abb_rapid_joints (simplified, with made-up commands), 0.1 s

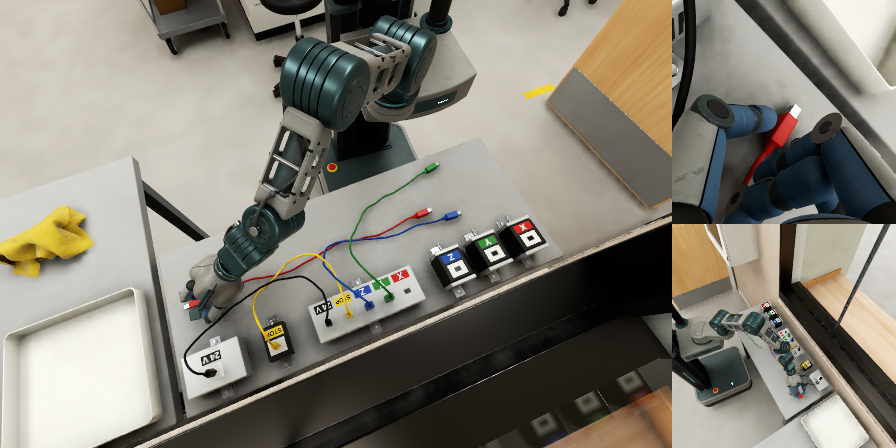R joints 26 24 55 85 23 1 115, 497 -608 22, 8 -69 -72, -99 -11 0, 23, tips 0 -22 157, -17 0 122, 0 20 158, 23 0 93. Torso joints 518. Base. Camera 692 -316 717, -38 7 -92, 27 96 -4
MoveAbsJ [25.6,23.6,55.1,84.7,23.4,1.4,115.4], v10, fine, tool0;
g_MoveTo 22.7;
Set_thumb [0.0,-21.9,157.3];
Set_index [-17.1,0.0,121.6];
Set_middle [0.0,19.9,157.7];
Set_ring [22.6,0.0,93.4];
Set_torso [518.1];
Set_base [0.0,0.0,0.0];

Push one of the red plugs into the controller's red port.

MoveAbsJ [25.8,23.5,55.8,84.2,23.2,1.1,115.4], v40, fine, tool0;
g_MoveTo 22.9;
Set_thumb [0.0,-22.3,157.9];
Set_index [-24.2,0.0,106.7];
Set_middle [0.0,19.8,157.7];
Set_ring [23.5,0.0,98.1];
